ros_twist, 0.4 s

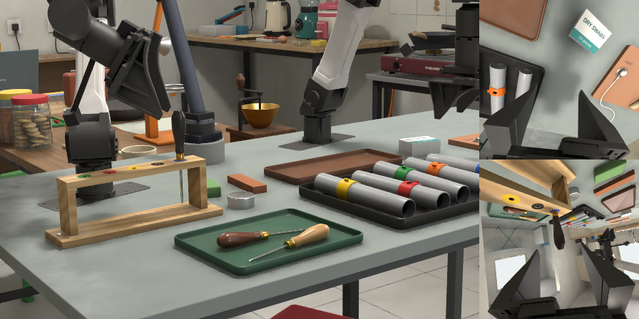R 252 -300 174, 64 56 -52, -67 74 -2, 75. L 396 297 107, 0 3 -100, 1 100 3, 75. Camera 1217 -1056 370, -70 67 -22, 70 72 -3

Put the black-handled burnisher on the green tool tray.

right_twist: {linear: {x: 0.041, y: 0.039, z: -0.061}, angular: {x: 0.30, y: -0.33, z: -0.02}}
right_gripper: {position: 0.062}
left_twist: {linear: {x: 0.000, y: 0.000, z: 0.000}, angular: {x: 0.00, y: 0.00, z: 0.00}}
left_gripper: {position: 0.075}
